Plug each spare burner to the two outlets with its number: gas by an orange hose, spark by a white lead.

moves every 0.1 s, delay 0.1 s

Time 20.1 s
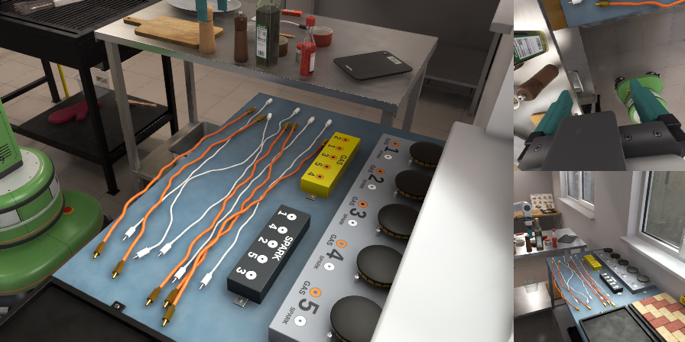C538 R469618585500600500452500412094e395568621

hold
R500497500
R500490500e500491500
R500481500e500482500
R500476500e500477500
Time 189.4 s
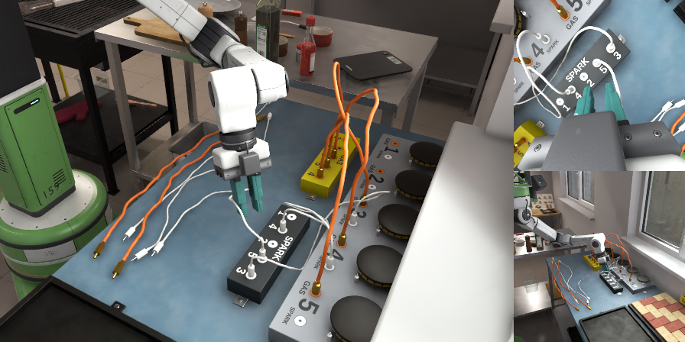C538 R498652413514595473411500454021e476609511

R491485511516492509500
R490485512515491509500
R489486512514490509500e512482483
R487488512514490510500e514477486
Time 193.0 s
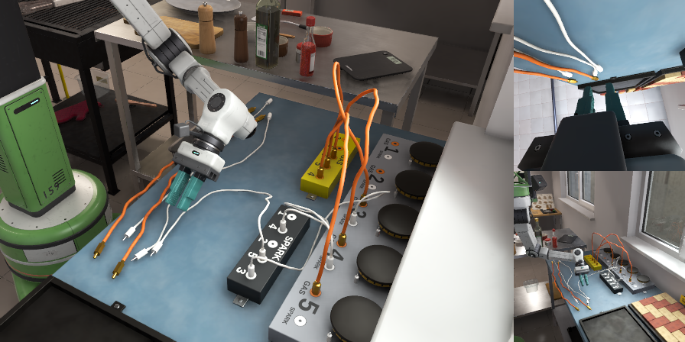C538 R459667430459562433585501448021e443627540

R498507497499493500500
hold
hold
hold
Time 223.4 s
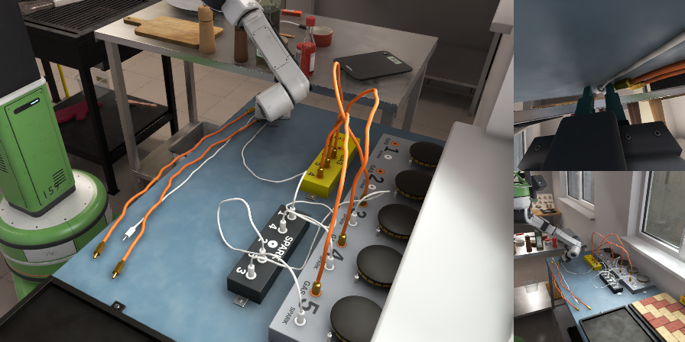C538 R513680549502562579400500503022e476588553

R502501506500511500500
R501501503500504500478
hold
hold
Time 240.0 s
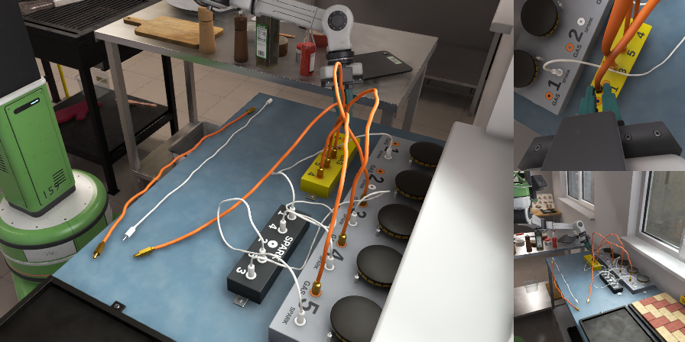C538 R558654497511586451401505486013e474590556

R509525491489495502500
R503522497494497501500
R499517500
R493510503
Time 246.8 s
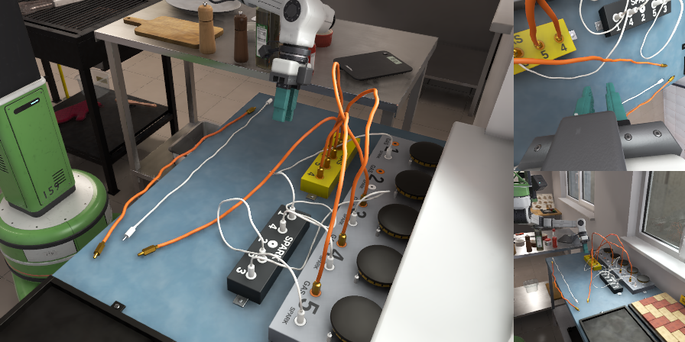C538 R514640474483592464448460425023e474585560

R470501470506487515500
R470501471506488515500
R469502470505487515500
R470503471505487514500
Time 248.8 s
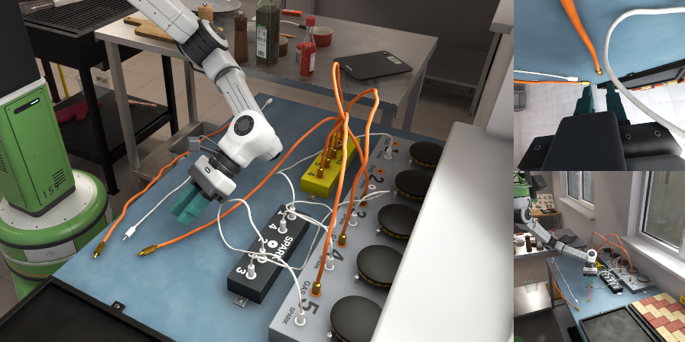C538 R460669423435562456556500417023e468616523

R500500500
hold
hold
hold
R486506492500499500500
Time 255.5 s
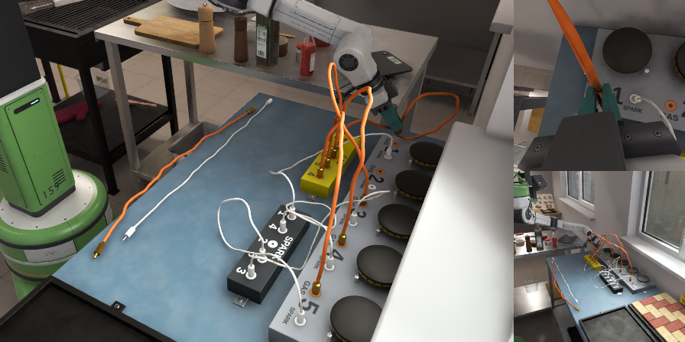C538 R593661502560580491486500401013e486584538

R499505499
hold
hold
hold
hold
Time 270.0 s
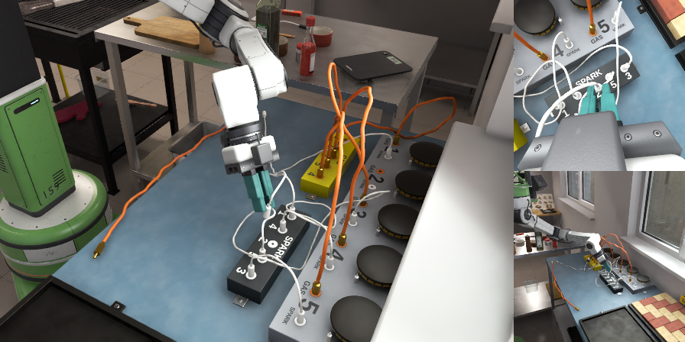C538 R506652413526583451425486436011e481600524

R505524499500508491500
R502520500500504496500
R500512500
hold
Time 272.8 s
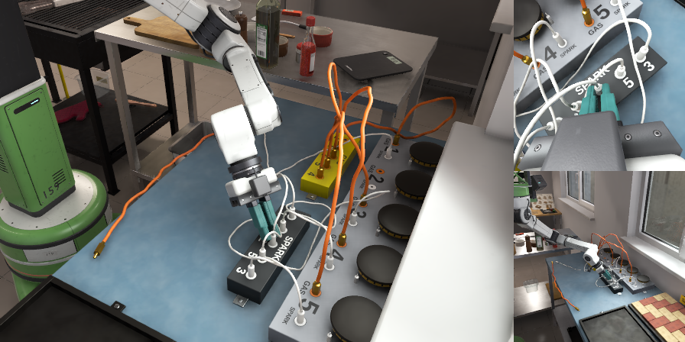C538 R509671412535576445415501447011e477607524

R499507500504500503500
R500500500
R500498500
hold
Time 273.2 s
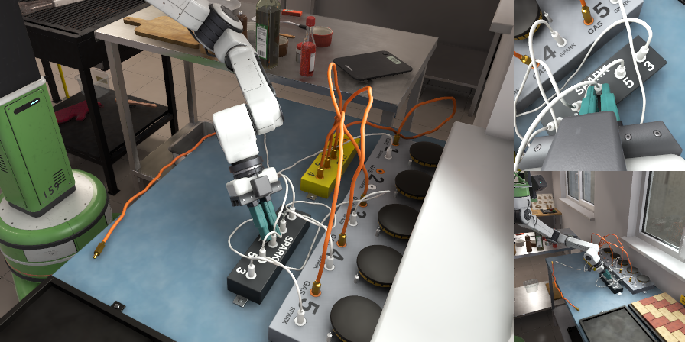C538 R509671412533578447415500448011e478605524

hold
R500499500500500500511
hold
hold
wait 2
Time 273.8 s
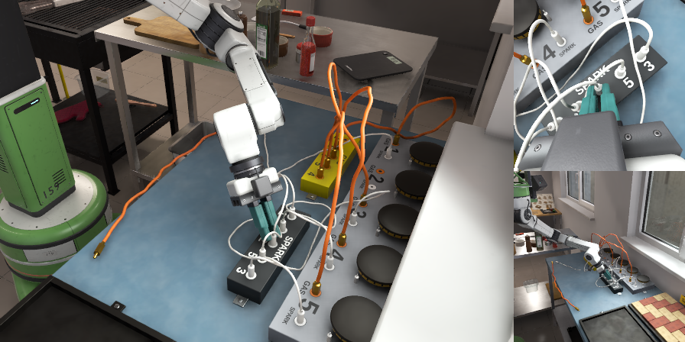C538 R510671412533578447415500447014e478605523

hold
hold
hold
R497489506
R494477512
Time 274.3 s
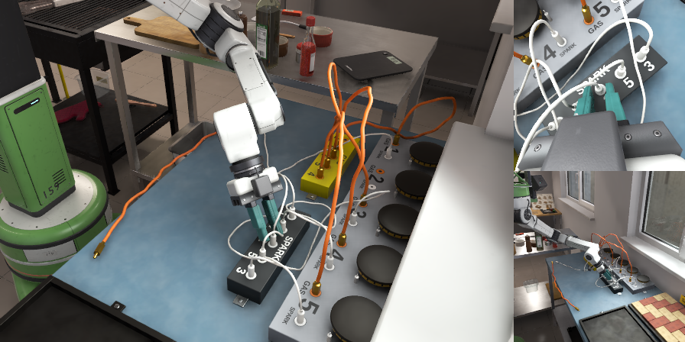C538 R510670412533578447415500447022e478605523

R492467522504501501500
R490463528508502503500e514472520
R491462536513504504500
R492466542517505505500
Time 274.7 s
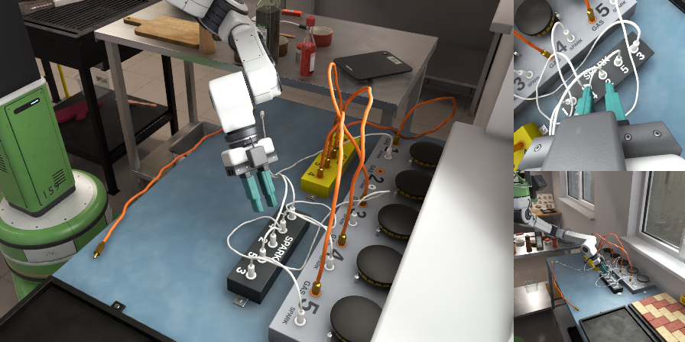C538 R507658420531582451414502449022e481599531

R493471547519505506500
R495475550519505506500
R497480552519506506500e509462517
R498484554519506506500e506464517
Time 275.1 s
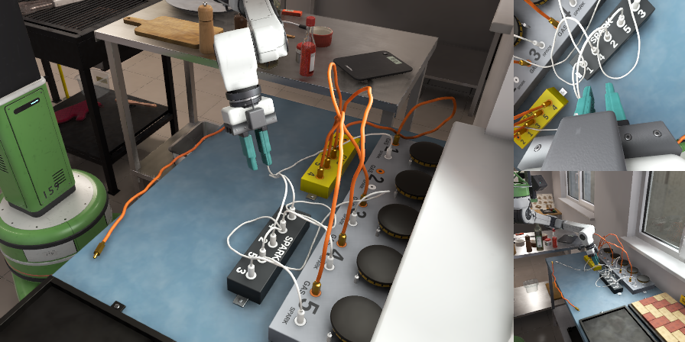C538 R504645442521594474410508457022e487583538

R499489555519505505500e503470516
R499492556519505505500e501473516
R501495556519505506500e500475514
R502497556519505506500e499476513
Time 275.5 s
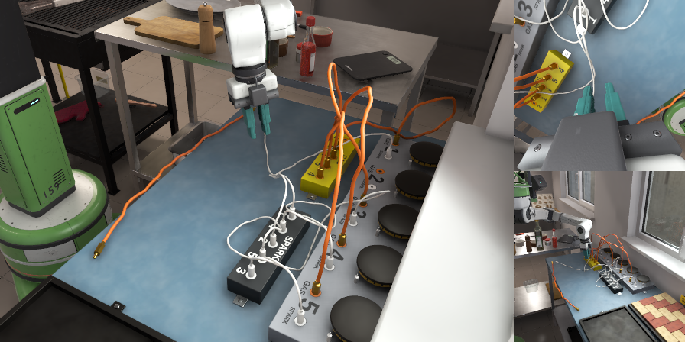C538 R503640464513599498406512467022e488570546

R502501556519505506500e499479510
R502502557519505505500e497485511
R502505556519505505500e495493512
R502507555519505505500e494501510
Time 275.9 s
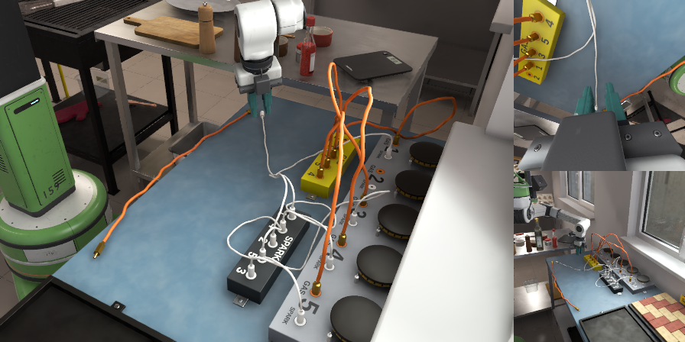C538 R504641488506597524403512477022e487561551

R502511554519505505500
R502515553519506506500
R502519552519505505500
R502524550518505505500
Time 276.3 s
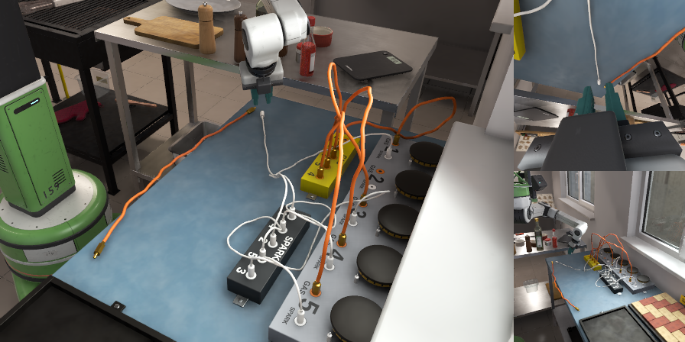C538 R505646510501587548401508487022e485561555

R501529546518505505500
R501533542518505505500
R501535535517505504500
R500535527515505504500
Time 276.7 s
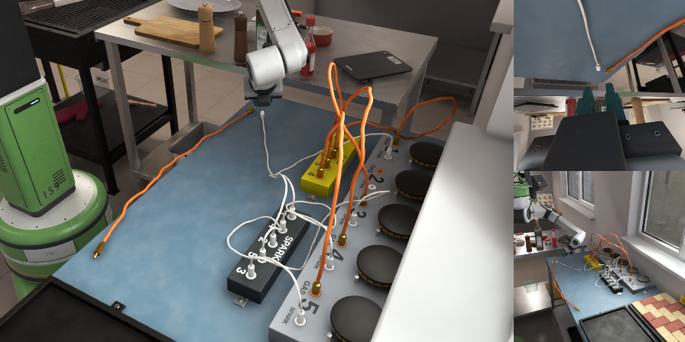C538 R505659529500572569400503496022e486565553

R500529518511504503500
R500520512507502502500e502514487
R500510506
hold
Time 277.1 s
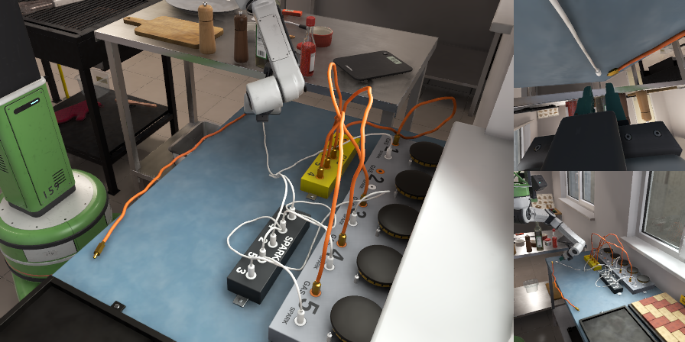C538 R505669537500561579400500500022e487574546

hold
hold
hold
R501508516
R503516531500499499500
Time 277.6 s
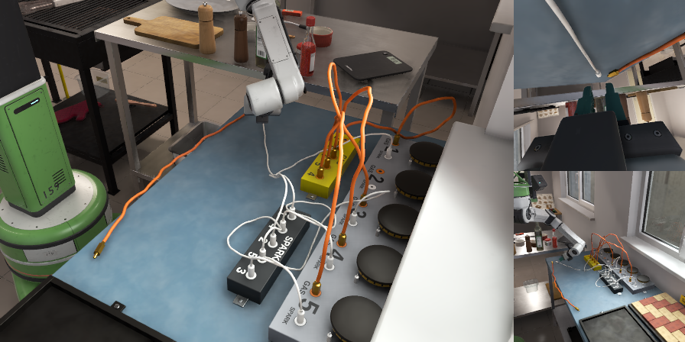C538 R505670536500562579400500500022e487575546

R502519535
R501516528500499500500
R499514519e489512511
R499511512e489513510
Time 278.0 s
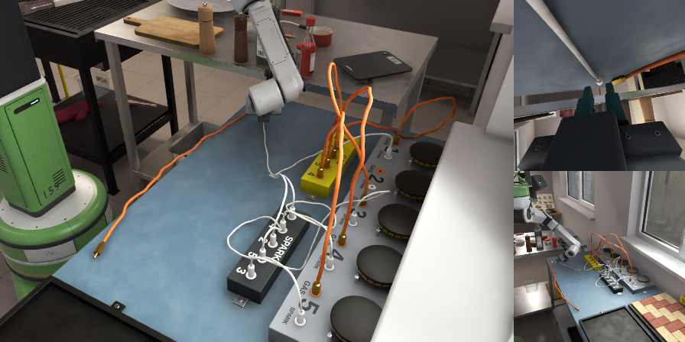C538 R506677550499561579400500499022e483577551

R499508505
R500505502
R501503500
R500501501500500500479
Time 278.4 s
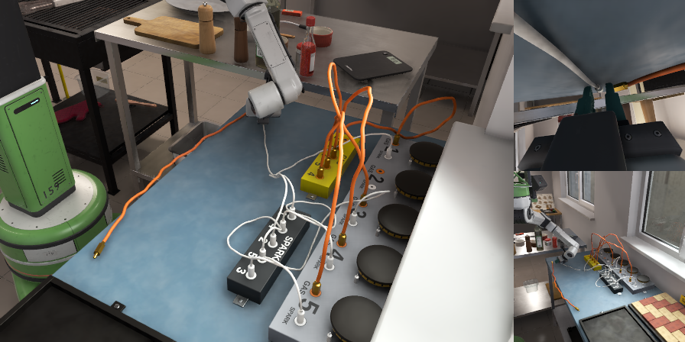C538 R506680552499561579400500499021e480581553

hold
hold
hold
hold
R499501500500500500500
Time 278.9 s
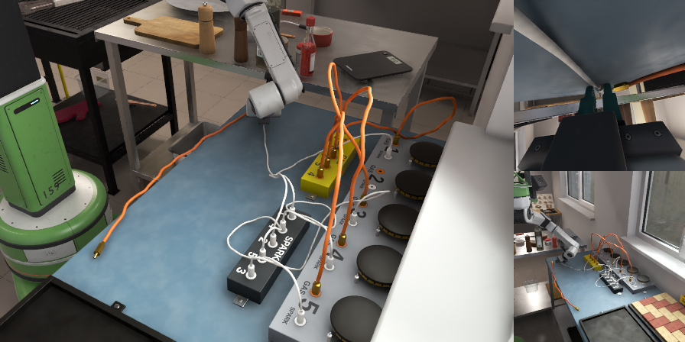C538 R506680552499561579400500499012e480581553

hold
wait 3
R499499500
R499494500499500500500
R500484500498500500500
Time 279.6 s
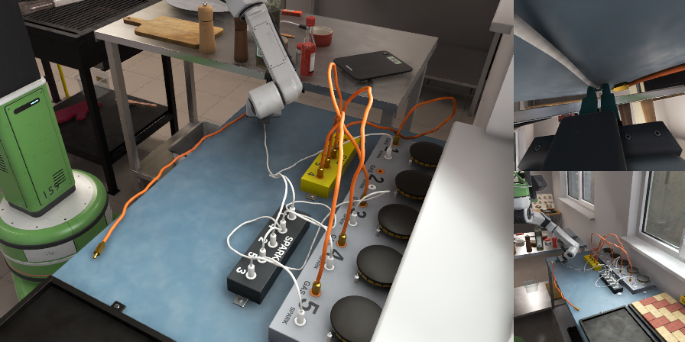C538 R506680552499561579400500499011e480581553

R501474499495499499500
R505463496491499499500
R509455493487498498500
R516454487485498498500
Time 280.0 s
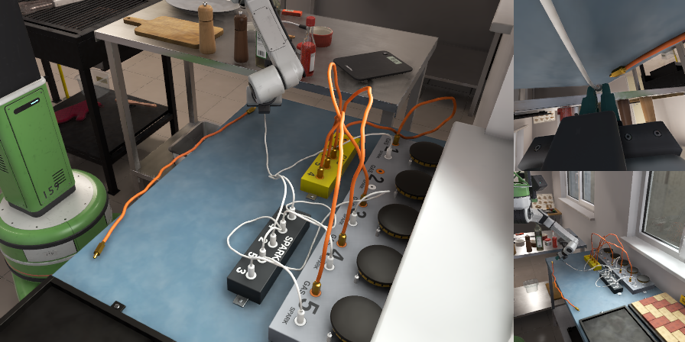C538 R506673552500565576400501498011e479573560

R522456481483497498500e487476523
R530463474483498498500e489492515
R535469471483498498500e495499506
R540478467483498497500
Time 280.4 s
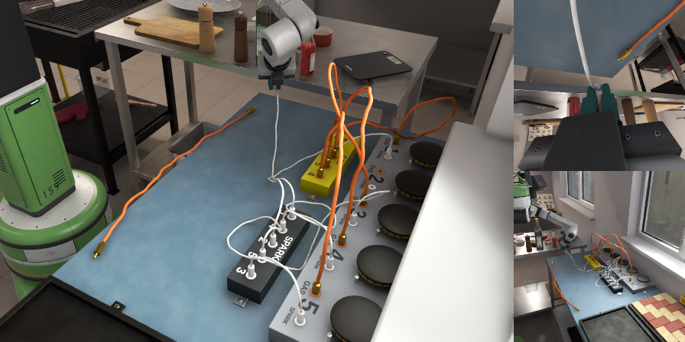C538 R514654545499581559400503495011e475562569

R543485464482497497500e506508491
R544492462482497497500e509515485
R545496462482498497500e511516481
R545499462482498497500e514513477
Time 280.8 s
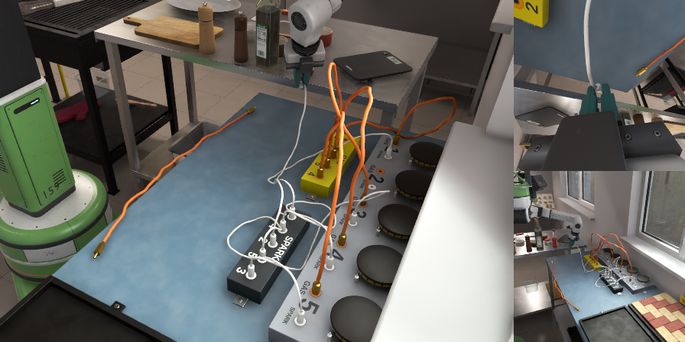C538 R533645529501594534401505489011e477565565

R545500461482498497500
R544501458482498497500
R542501456481498496500
R539501453481497496500
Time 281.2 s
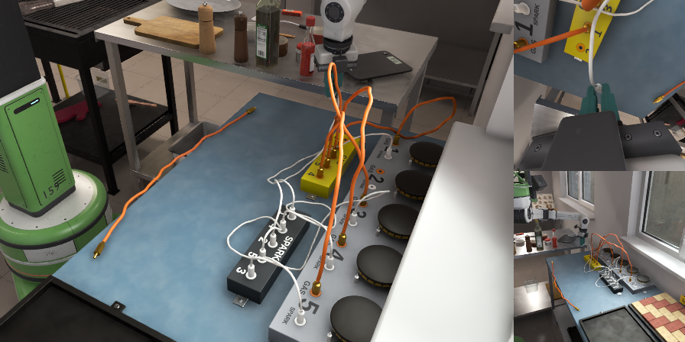C538 R552645513503600509401505485011e483571554

R534501450481497497500
R528501446482498497500e510511466
R521501443482498496500e508511470
R511502441482497496500e503515477
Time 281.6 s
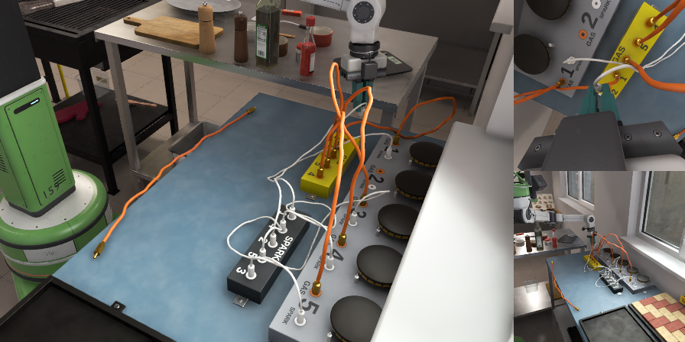C538 R565644496507599485402504481011e489576540

R503506440481497497500e498521481
R498516444481497498500
R496526450482497498500
R496535463484498497500
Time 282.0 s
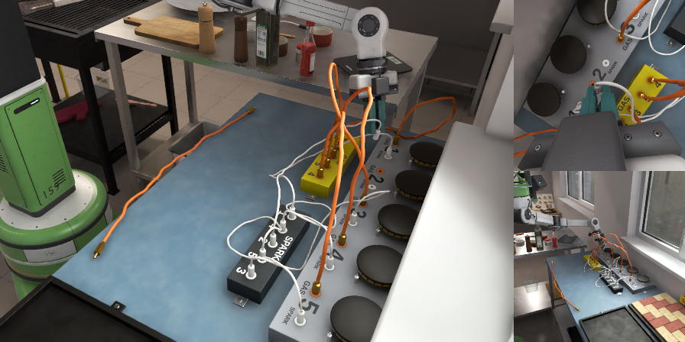C538 R569647469513590458403502476011e489584531

R497539478486498497500
R499535490491499498500
R499526496
R499513499
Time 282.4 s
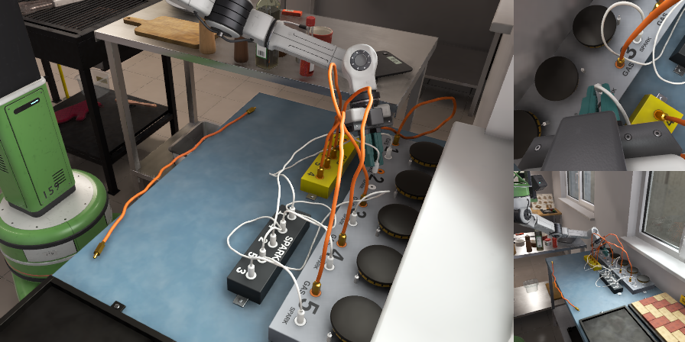C538 R569662458517579441404500473011e484597523

hold
hold
hold
hold
R501503500
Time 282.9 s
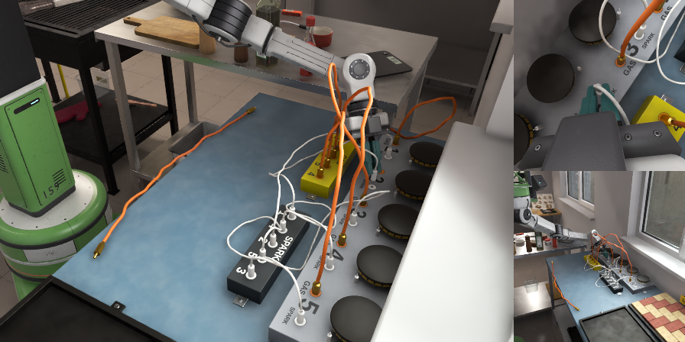C538 R568665458517579441404501473011e484598521

R501506500
R501507500
R500507500
R500507500499499500500
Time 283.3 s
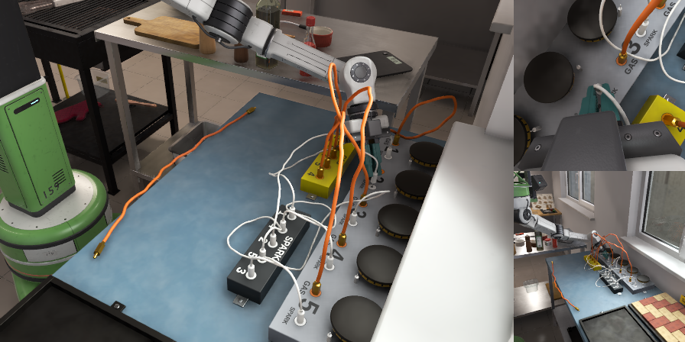C538 R569667458517580442404501473011e484598519

R499507500
hold
hold
hold
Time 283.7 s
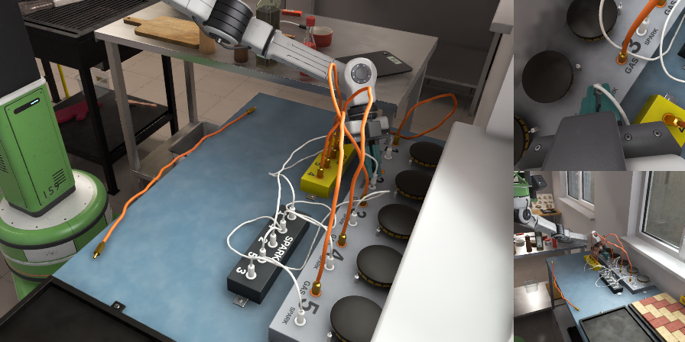C538 R569668458516579441404500474011e484598518

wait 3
R499508500
R499510500
R499510500500499499500
hold
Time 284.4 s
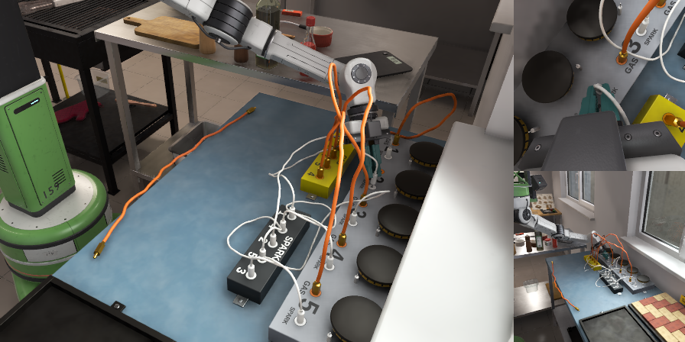C538 R569668458516579441404500474011e484598517

hold
hold
hold
R499506499497498499500
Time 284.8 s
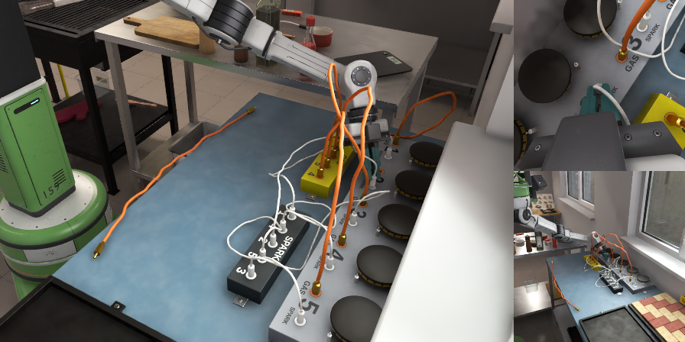C538 R569670458516580443403501474011e484598517

R499508500
R499511500497498498500
R498513500
R498514500
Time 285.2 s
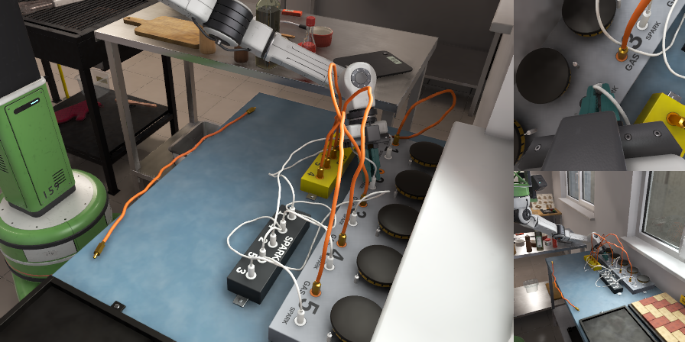C538 R569671458516580442403502475011e484598516

R498516500
R498517500498497499500
hold
hold
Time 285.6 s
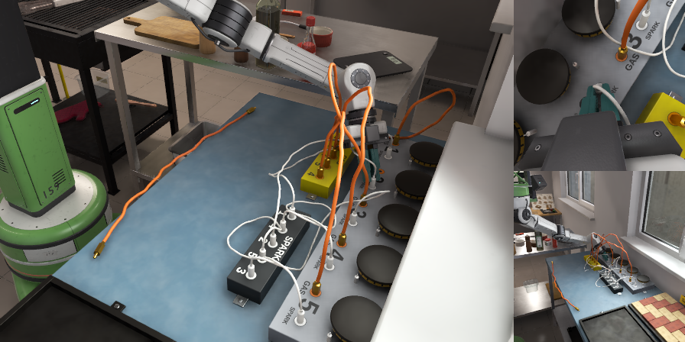C538 R569671458517579441403502476011e484598515

R499507500500496501500
R500499500500496502500
R500497500
hold
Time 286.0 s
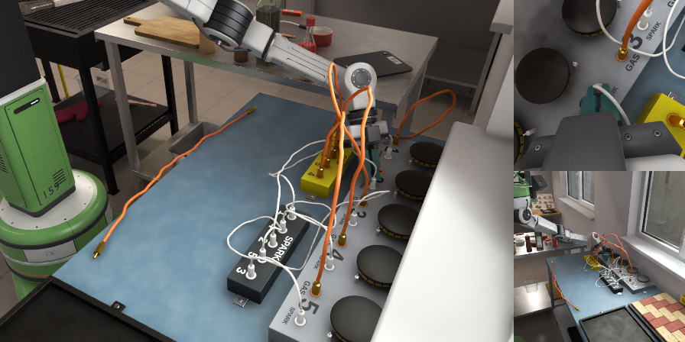C538 R569671458516580442403501475011e484598516

hold
hold
R500494500
R501489500
R501486500
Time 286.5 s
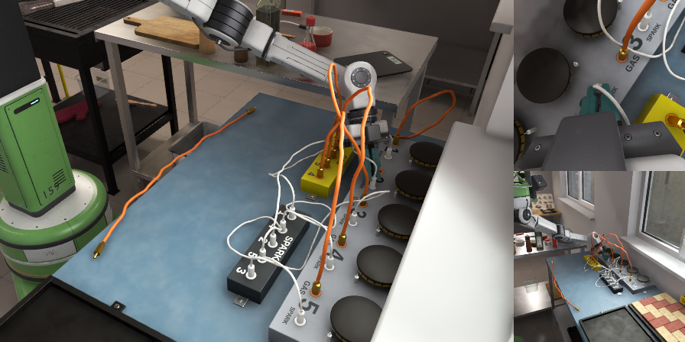C538 R569670458516580443404501474011e484598517

R500487500
R499492500
Re503496502
hold
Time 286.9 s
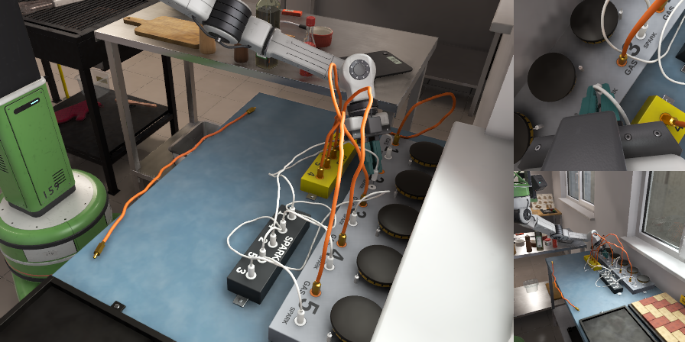C538 R569665458517579441404501472011e483598521

hold
R500503501500501500500
R499506501
R499508500
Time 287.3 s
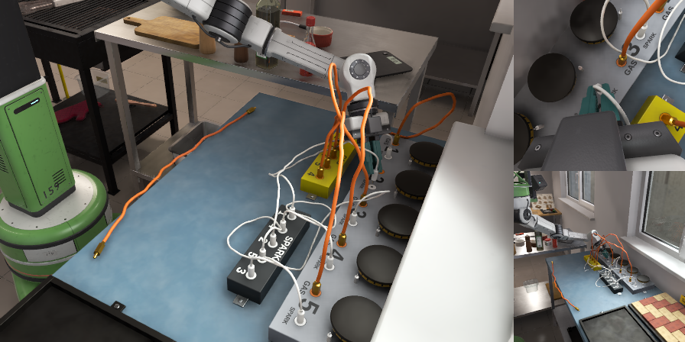C538 R569665458517579441404501473011e484598520

R499507500
R500506500
R500506500
hold
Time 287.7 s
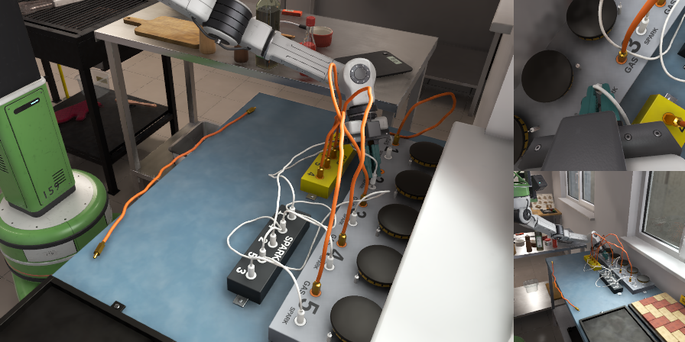C538 R569668458516579441404500474011e484598518

R499503500
hold
hold
R499506500
R498509501499499499500
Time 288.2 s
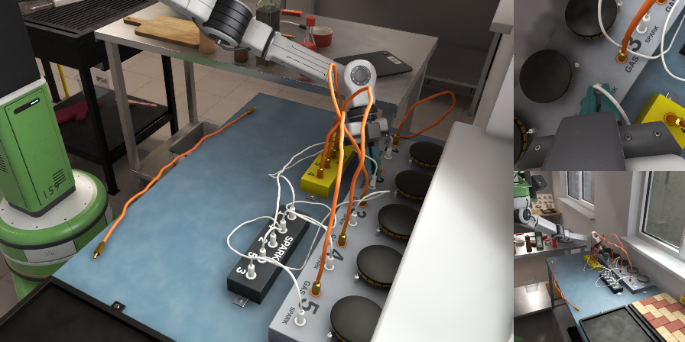C538 R569669458516579441403501474011e484598517

R498511501
R498513501499499499500
R498514501499498499500
R497514501
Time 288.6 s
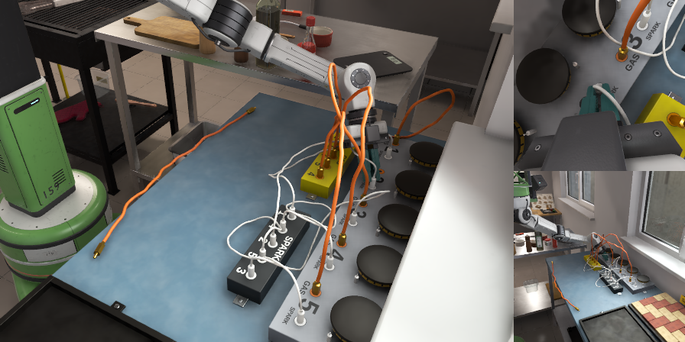C538 R569671458516580442403502475011e484598515

R497515501
hold
hold
R499507501500498501500
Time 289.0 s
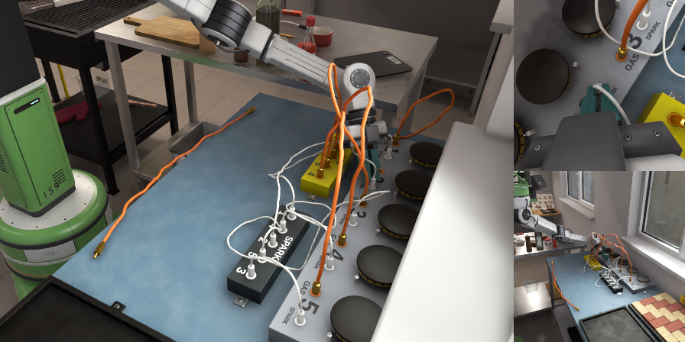C538 R569671458517579441403502475011e484599515

R500500500500498502500
R500498500
hold
hold
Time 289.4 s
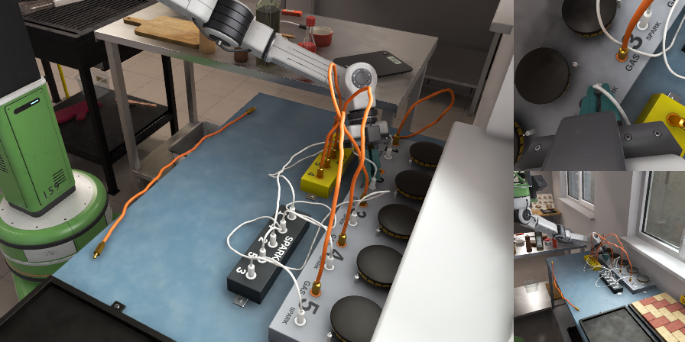C538 R569671458516580442403501475011e484598515

hold
R500499501498499500511
hold
hold
hold
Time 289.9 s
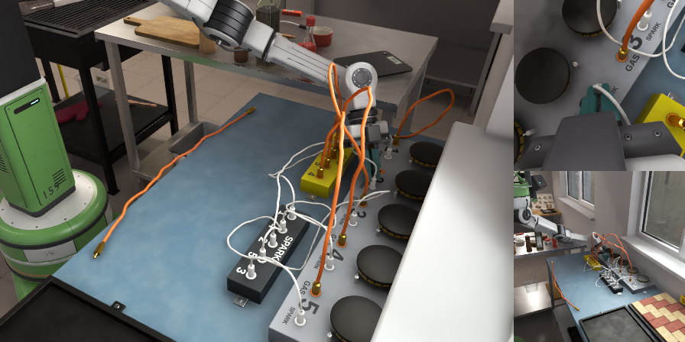C538 R569671458515580442403500475011e485598515

hold
hold
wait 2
R497490505e497501519
R496478511
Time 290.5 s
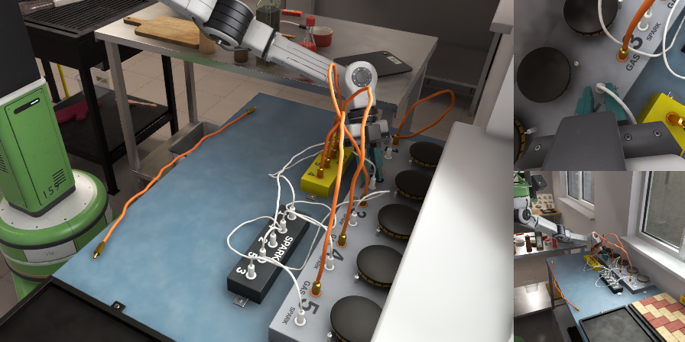C538 R569670459516580442403500474022e484598516

R495466520502501499500
R493459525507503498500
R492457532512506497500
R492460537515508497503
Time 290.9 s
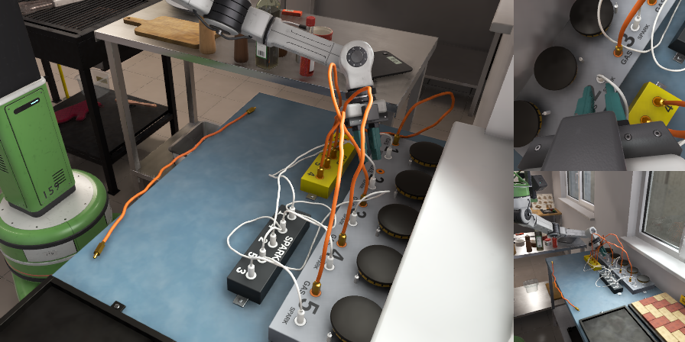C538 R567658466516582445403503476022e483595531

R492468543517508497503e502470534
R492476548517508497503e500471532
R489487552517509497500e494477532
R484495552518509497500e489483532
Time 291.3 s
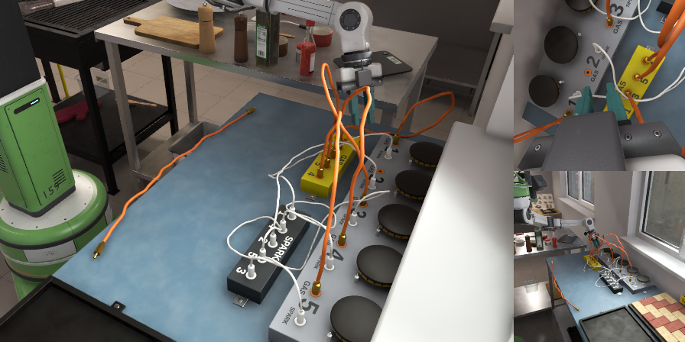C538 R564644483516592464402512488025e483584546

R474500547518509496500e485485535
R465500541517509496500
R457500535517508497500
R453500530518508497500
